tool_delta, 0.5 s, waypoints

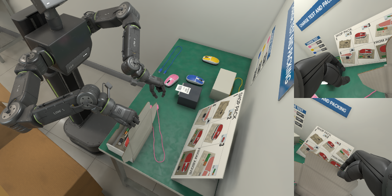R -50 608 373, 36 93 10, 84 -28 -45, 0, tips 13 33 104, 15 42 105, 5 37 60, -8 34 53, -18 33 48. L 54 683 559, 21 94 -27, -98 21 -3, 9, tips 12 -24 105, 13 -54 105, 5 -37 63, -8 -34 55, -18 -33 50. Base. Camera 1676, -1 78 62, 100 1 0

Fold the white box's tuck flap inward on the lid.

R497461498470500492501t502519492i503481490m500500495r500500497l500500498 L500500500500500500501t500500500i500500500m500500500r500500500l501499500 B500500500
